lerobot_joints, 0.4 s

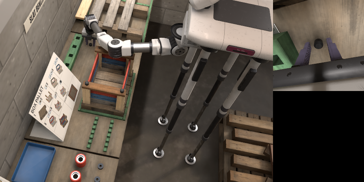R joints -20 84 100 75 94 78 33, 813 -185 17, 0 0 -100, -100 0 0, 40. Torso joints 682. Base. Camera 413 1268 1583, 0 -59 -81, -98 -17 12
{"j1.pos": -19.6, "j2.pos": 83.6, "j3.pos": 100.5, "j4.pos": 75.0, "j5.pos": 93.8, "j6.pos": 78.5, "j7.pos": 33.4, "grip.pos": 36, "t1.pos": 682.3, "forward.pos": 0.0, "left.pos": 0.0, "turn_left.pos": 0.0}

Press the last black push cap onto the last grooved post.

{"j1.pos": -19.7, "j2.pos": 83.5, "j3.pos": 100.5, "j4.pos": 74.9, "j5.pos": 93.9, "j6.pos": 78.4, "j7.pos": 33.5, "grip.pos": 36, "t1.pos": 682.4, "forward.pos": 0.0, "left.pos": -0.2, "turn_left.pos": 0.0}
